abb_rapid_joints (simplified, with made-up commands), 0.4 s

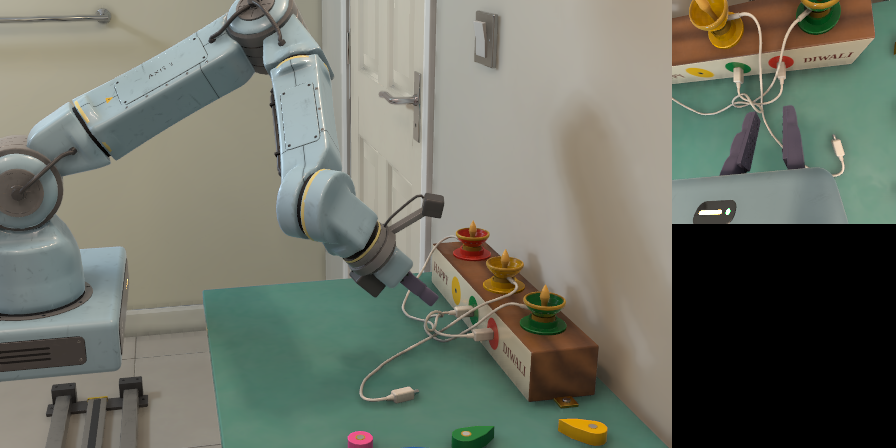R joints -6 58 -62 115 92 86 32, 577 -254 104, 73 8 -68, 11 -99 1, 28. Torso joints 522. Camera 277 -1261 533, 17 94 -31, 98 -18 -1
MoveAbsJ [-6.3,58.4,-62.2,114.8,91.8,86.1,31.9], v10, fine, tool0;
g_MoveTo 28.2;
Set_torso [522.5];

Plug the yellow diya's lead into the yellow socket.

MoveAbsJ [9.8,60.3,-56.1,112.3,82.4,95.5,15.5], v300, fine, tool0;
